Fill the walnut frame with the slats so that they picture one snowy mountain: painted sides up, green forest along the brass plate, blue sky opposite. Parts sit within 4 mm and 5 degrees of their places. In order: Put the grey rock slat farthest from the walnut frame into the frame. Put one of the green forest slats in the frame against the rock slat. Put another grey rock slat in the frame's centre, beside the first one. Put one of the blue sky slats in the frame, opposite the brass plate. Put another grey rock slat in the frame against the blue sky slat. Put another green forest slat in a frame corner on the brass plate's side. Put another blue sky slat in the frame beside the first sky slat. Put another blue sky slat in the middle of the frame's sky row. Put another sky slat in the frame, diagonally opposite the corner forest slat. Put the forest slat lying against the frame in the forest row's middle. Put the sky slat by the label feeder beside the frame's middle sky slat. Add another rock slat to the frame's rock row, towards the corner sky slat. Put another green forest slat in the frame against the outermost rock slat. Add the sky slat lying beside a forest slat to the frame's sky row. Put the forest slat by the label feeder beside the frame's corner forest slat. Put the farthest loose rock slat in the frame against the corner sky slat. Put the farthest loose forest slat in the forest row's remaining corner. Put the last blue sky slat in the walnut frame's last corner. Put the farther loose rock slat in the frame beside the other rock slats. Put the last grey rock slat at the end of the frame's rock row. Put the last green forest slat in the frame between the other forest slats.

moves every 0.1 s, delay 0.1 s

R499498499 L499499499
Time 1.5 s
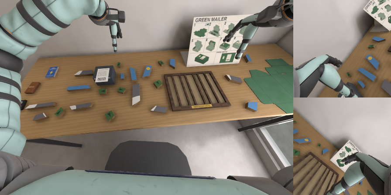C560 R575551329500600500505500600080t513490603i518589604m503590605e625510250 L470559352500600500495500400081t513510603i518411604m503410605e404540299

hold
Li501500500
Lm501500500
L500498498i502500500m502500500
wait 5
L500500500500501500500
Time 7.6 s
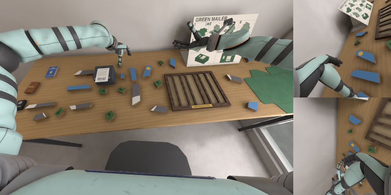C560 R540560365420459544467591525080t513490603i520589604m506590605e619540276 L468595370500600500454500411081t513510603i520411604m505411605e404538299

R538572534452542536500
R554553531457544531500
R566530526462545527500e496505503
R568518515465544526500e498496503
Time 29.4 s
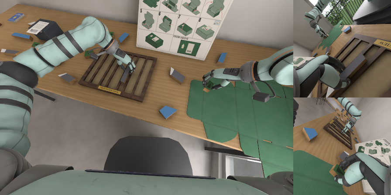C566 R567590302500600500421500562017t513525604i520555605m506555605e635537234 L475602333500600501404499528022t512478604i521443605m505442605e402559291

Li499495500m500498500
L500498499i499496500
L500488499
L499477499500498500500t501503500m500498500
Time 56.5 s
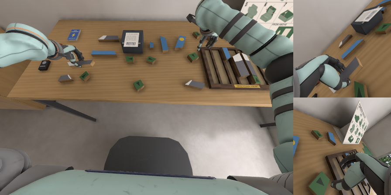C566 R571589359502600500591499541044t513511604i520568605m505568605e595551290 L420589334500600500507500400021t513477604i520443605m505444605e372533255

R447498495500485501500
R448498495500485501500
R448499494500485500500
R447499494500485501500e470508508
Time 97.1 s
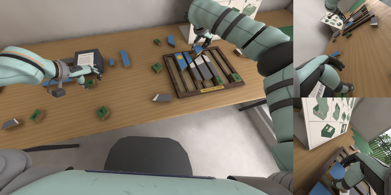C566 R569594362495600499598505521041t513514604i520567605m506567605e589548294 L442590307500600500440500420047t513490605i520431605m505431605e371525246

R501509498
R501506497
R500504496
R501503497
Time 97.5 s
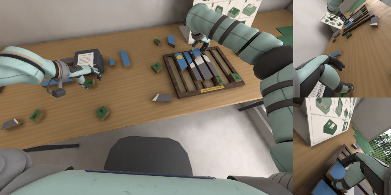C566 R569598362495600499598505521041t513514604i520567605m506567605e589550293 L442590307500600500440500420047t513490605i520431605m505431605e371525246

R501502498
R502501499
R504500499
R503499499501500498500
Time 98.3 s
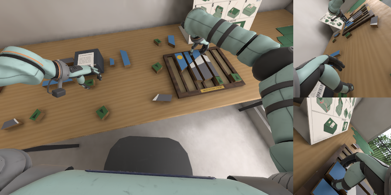C566 R570600361499600500598501521042t513512604i520566605m505566605e589551293 L442590307500600500440500420047t513490605i520431605m505431605e371525246

Rt500499500i500503500m500503500
Rt500498500i500503500m500503500
Rt500497500i500504500m500504500
Ri500502500m500502500
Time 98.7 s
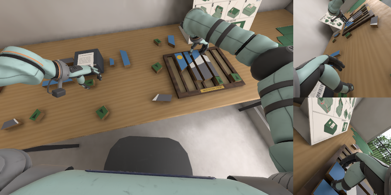C566 R570600362500600500598500521046t513510605i520569605m506569605e588551294 L442590307500600500440500420047t513490605i520431605m505431605e371525246

Rt500497500 L499496499500499500500t500497500i500503500m500503500
L492486500500495500500i500502500m500502500
R500497498t500497500 L484475502500491500500t501491499i500504500m500504499
R500494498 L475470504500487500500t500499500i500501500m500501500
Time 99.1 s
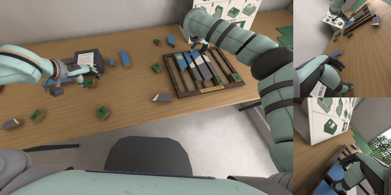C566 R570600362500600500598500521049t513509605i520571605m506571605e588551294 L440588307500600500442500418044t513489605i520433605m505432605e371523244

R500491498t500496500 L467470506500485500500
R501484498t500498500 L461475507500484500500
R499477498500499500500t500497500i500503500m500503500 L459484507500484501500
R491478495500497500500t500498500 L458502507500484501500
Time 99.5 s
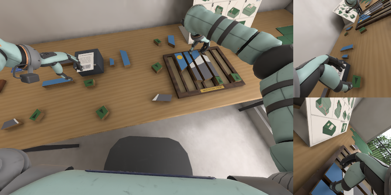C566 R570596362500600500598500521053t513506605i520571605m506571605e588549294 L427576310501600500462500408041t513487605i520434605m505433605e373513232

R481484492500495500500 L458518507500483500500
R470491489500493500500e492487504 L457525508501484500500
R461496485500492500500e488480505 L457526508501484501500
R456498482500491500500e483483506 L457526507500484501500
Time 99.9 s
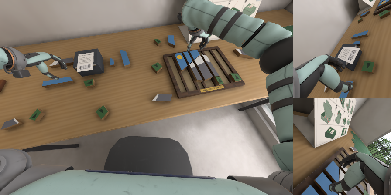C566 R561590359500600500596500529057t513504605i520574605m506574605e587543295 L408582314501600500485500401041t513488605i520434605m505433605e375510229

R453498481500491500500e478484507 L459526506500484501500
R451498480500492500500e473481507 L466525505500483501500
R451499480499492501500e469478506 L474522504500484501500
R452501481499491501500e466479504 L484516503501489501500
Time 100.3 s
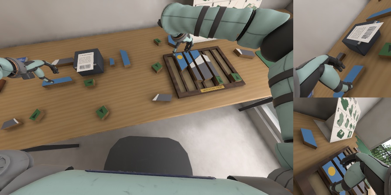C566 R541590351501600501591499541057t513504605i520574605m506574605e579534297 L390593317501600499510499401041t513488605i520434605m505433605e373513232

R454506482500491500500e464486503 L492509501501493501500
R461513484500491501500 L498503500
R470518487499492501500 L501500499
R481515491500494501500
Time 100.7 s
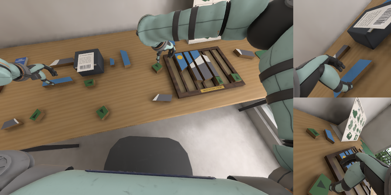C566 R521594344501600501585499553057t513504605i520574605m506574605e565529299 L385599319500600500522500403041t513488605i520434605m505433605e373516234

R491509495500496501500
hold
R500499499
hold
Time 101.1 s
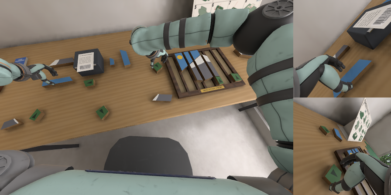C566 R515599341500600500581500558057t513504605i520574605m506574605e562532299 L385599318500600500522500402041t513488605i520434605m505433605e373516234

hold
R500506499 L501506499
R500512499t500502500i500497500m500497500 L500512499t500498500i500503500m500503500
R500512499t500508500i500491500m500492500 L500511499t500492500i500508500m500508500
R501507499t500512500i500488500m500488500 L501507499t500488500i500512500m500512500
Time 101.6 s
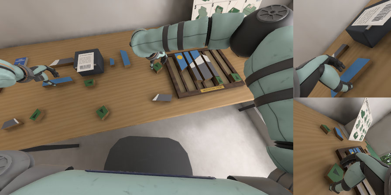C566 R515602342500600500581500558056t513504605i520574605m506574605e561534300 L385602319500600500522500402041t513487605i520434605m505434605e372517236

R501503498t500511500i500493500m500493500 L501503498t500491500i500508500m500508500
Rt500503500i499499500m500498500 Lt500497499i500501499m500501499
Rt501509499i499497500m500497499 Lt501491498i499503499m500503498
R501499499t501515498i499493499m499493498 Lt501485495i499506498m499506497
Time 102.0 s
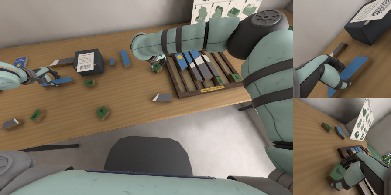C566 R515604341500600500581500558043t513511605i520566605m506566606e561536300 L385604318500600500522500402027t513481605i520442606m506441606e372518236

Rt501515498
Rt501517497i499490499m500490498 Lt501485496i499509498m500508498
hold
Rm500491498
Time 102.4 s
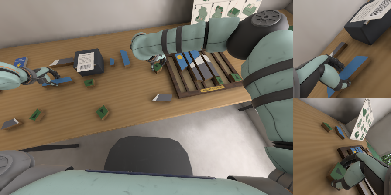C566 R515604341500600500581500558041t513512605i520566605m505566605e561536300 L385604318500600500522500402025t513479604i520442605m505442605e372518236

L501497499
hold
hold
hold
R501481499 L501480499
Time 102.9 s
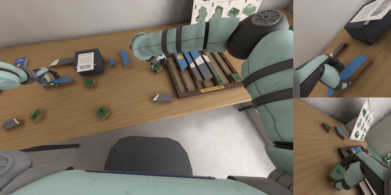C566 R515604341500600500581500558041t513512605i520565606m506565605e561536300 L385604318500600500522500402025t513480604i520442605m506442605e372518236

R503465499 L503464499
R511464496 L510462499500504500500
R521472494 L519466501500508500500
R533484493500500499500 L529468504500510500500
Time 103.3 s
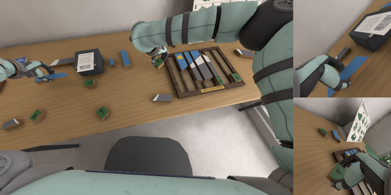C566 R517593341500600500581500558041t513512605i520565606m506565605e564528299 L387593318500600500520500402025t513480604i520442605m506442605e374513232

R542495492e537498494 L537469506500512499500
R548499490t500517497 L543469507500513499500
R551499489 L546471506500513499500
R552499488 L546475506500513499500
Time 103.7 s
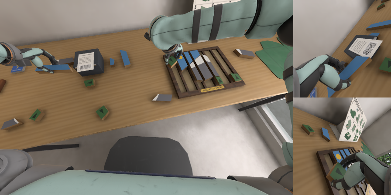C566 R534590338500600501581500558041t513512605i520565606m506565605e580524295 L402580321500600500502500400025t513480604i520442605m506442605e374513232

R552499488 L545481506500513499500
R552499488 L546490506501513499500
R552499489 L546496506501513499500
R553499489 L546498507500513499500e503524539
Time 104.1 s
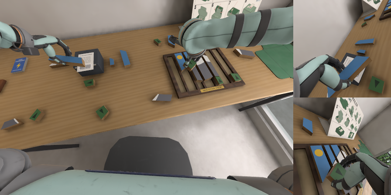C566 R556590333500600501581500559041t512512605i520565606m506566605e600523286 L422572324501600500483501402025t513480604i520442605m506442605e372520242

R552499488 L546498507500513499500
R548498489 L547498506501513499500
R543498490 L546499506501513499500
R534499492 L545499506501513499500
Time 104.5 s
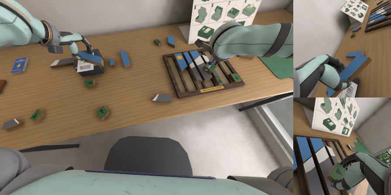C566 R578590329500600500581500558041t512512605i520565606m506566605e617524271 L442572328502600500463501407025t513480604i520442605m506442605e374530259

R526499494 L546499506501513499500
R515498496 L546499506501513500500
R507498497 L545498506501513500500
R504499498 L545498506501513499500
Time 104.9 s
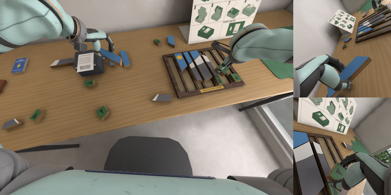C566 R590590326500600500581500558041t512512605i520565606m506566605e623525262 L462572331502600500445501416025t513480604i520442605m506442605e383538276

R503499499 L545498506501512498500
R502498499 L545498506501512499500
L545499506501513499500
R500498498 L545499506502513499500
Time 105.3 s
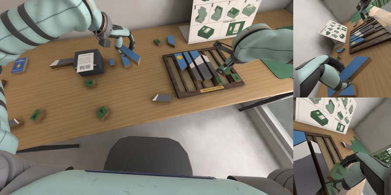C566 R591590326500600500581500558041t512512605i520565606m506566605e624525261 L483572334503600500430502428025t513480604i520442605m506442605e397542290

L544499507502513499500
R500498499 L544504507501513499500
L545510506501512498500
L545517506502512498500t502485496m499508497
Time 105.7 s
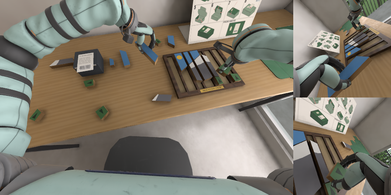C566 R591590326500600500581500558041t512512605i520565606m506566605e623525261 L503573337504600500417503444025t513480604i520442605m506442605e414546299

L544523507502513499500
L543526507501513499500
L543526506501512498500
L536524505502512498500
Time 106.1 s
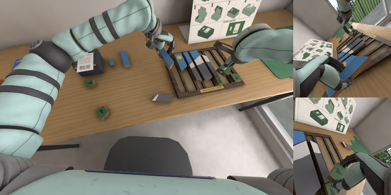C566 R592590326500600500581500558041t512512605i520565606m506566605e623525261 L523583340504600500408504462025t513480604i520442605m505442605e433553303

L527522504502512499500
L516516502502509499500
L507509501502505499500
L501503500
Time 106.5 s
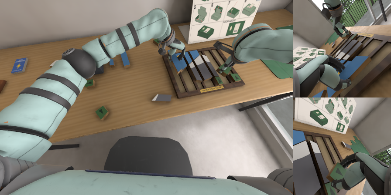C566 R591590326500600500581500558041t512512605i520565606m506566605e623525261 L536592342505600501403505477025t513480604i520442605m505442605e448559303

L499500500
hold
hold
hold
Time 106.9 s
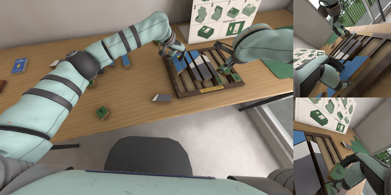C566 R591590326500600500581500558041t512512605i520565606m506566605e623525261 L537594343506600502402506480025t513480604i520442605m505442605e449560302

hold
R498498499 L497498499
hold
R498497499
L498498499
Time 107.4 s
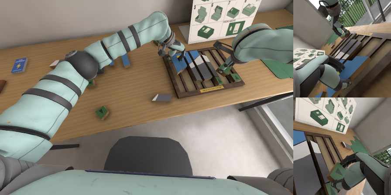C566 R591590326500600500581500558041t512512605i520565606m506566605e623525261 L537594343506600502402506480025t513480604i520442605m505442605e448560302

hold
hold
L499504498
L499510498499501500500
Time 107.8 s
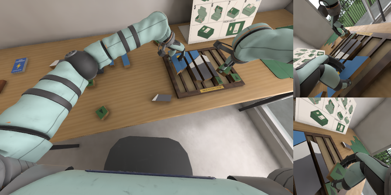C566 R591590326500600500581500558041t512512605i520565606m506566605e623525261 L537595343506600502402506480025t513480604i520442605m505442605e448560303

L499510499
L498508499
L498505499
L498502499
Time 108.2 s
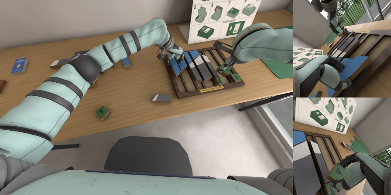C566 R591590326500600500581500558041t512512605i520565606m506566605e623525261 L536599343506600501402506481025t513480604i520442605m505442605e448563302

L497500499
L496499498
L498499498500500502500
L499500499499500505500t500489498i500506499m500506499
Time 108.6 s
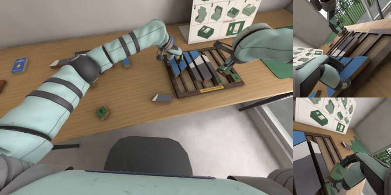C566 R591590326500600500581500558041t512512605i520565606m506566605e623525261 L536600343506600501402506480025t513480604i520442605m505442605e448563302

L499499501499500505500t500496500i500502500m500502500
L499499502t500501500i500500499m500500499
L499499501500500501500t500502500i500499500m500499500
Lt500502500i500499500m500498500
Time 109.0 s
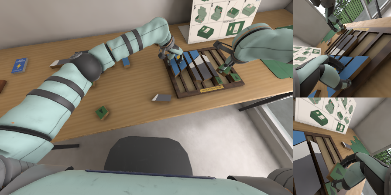C566 R591590326500600500581500558041t512512605i520565606m506566605e623525261 L536600344501600500402500481027t513481604i520441605m505441605e451561302

Lt500502500i500498500m500498500
Lt500502500i499498500m500497500
R499499499500497500500
R499499499500481500500 L499498499i500499500
R500498499500464500500 L499496499m499497500
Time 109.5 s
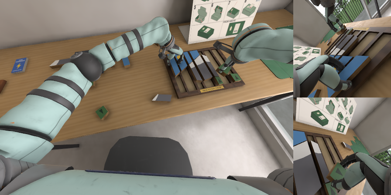C566 R591590326500600500580500560041t512512605i520565606m506566605e623525261 L536600344500600500402500481032t513483604i519438605m506440605e451561302

R500498498500456501500i500491498m499491498 L499494498
R500497498501454501500 L499491498
R499497498501453500500 L499483499t500501500
R499498499500453500500 L497477499t499500500m501501500
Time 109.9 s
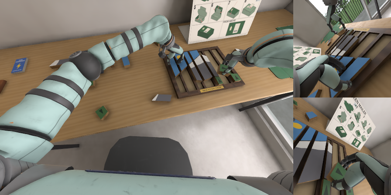C566 R591590325500600500532500595041t512512605i520565605m505565605e629525247 L536599344500600500402500481033t513483604i520438605m505437605e451560302

R500498499500454501500 L488479500t499500500
R500497500500455501500 L477484501t500499500
R500497500501455501500 L465491502t501500500
R499498501501454501500 L456496503
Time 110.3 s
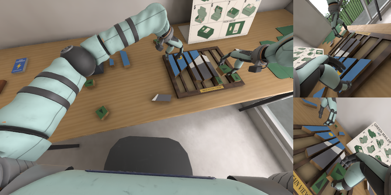C566 R591590325501600499463502593041t512512605i520565605m505565605e631524241 L531591344500600500402500480033t512484604i520438605m506438605e446557304

R498498501501454501500 L449499503
R498497500500454501500 L445499504
R498497499500454501500e492514531 L443499504
R497498498500456501500 L443499504t499500500
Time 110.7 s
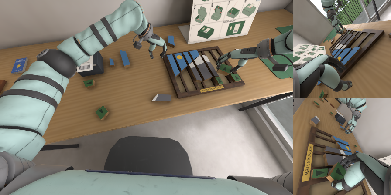C566 R591590326501600500412501548041t512512605i520565605m505565605e630529248 L510590346501600500402501480033t513484604i520438605m506438605e428558302

R490498491500468500500 L444499504499499501500
R481499482500479498500 L443499503
R475502475500483497500 L443499503
R473507473499483497500 L443499503500500500500
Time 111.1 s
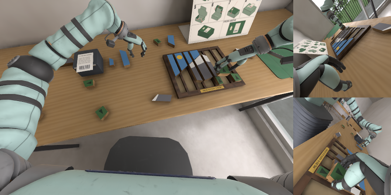C566 R587590322501600501400501500041t512512605i520565605m505565605e628532254 L486590348500600500402500479033t512484604i520438605m506438605e410559295

R480509481499487498500 L444502504
R489507490499492499500 L446507505
R496503495 L454515504
R499500498 L465519502
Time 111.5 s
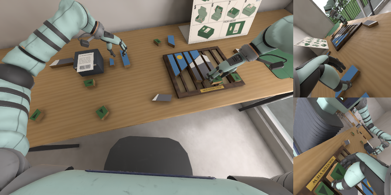C566 R579594314504600501402504480041t512512605i520565605m505565605e628533256 L462591350501600500402501479033t512484604i520438605m506438605e398559288

L478515500
L488508500
L495503499
hold
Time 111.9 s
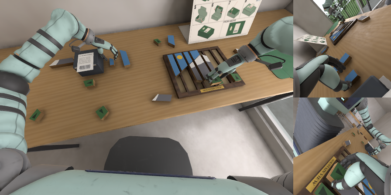C566 R579594314504600500402504480041t512512605i520565605m505565605e628533256 L451598351500600500402500479033t512484604i520438605m506438605e394562284

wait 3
L500499499
R500499499 L501499499
Rt502518497i499492499m500492498
hold
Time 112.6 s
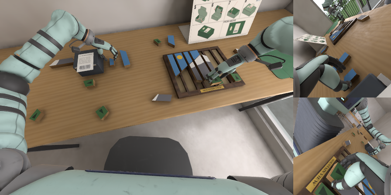C566 R579594314504600500402504480041t512512605i520565605m505565605e628533256 L451599351500600500402500479033t512484604i520438605m506438605e394562284

hold
R500501498501501500500 L500506499
R500505497502502500500 L500512498t500498500i500503500m500502500
R499507497 L500511498t500492500i500508500m500507500
